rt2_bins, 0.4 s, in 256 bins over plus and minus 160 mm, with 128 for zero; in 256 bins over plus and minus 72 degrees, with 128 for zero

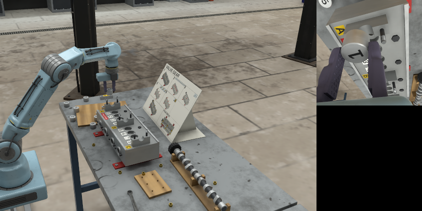R 592 137 217, -1 0 -100, 100 -6 -1, 31. Base. Camera 71 -1447 922, 40 81 -43, 90 -44 1

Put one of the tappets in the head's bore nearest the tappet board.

0 130 89 99 128 128 132 255 128 128 128
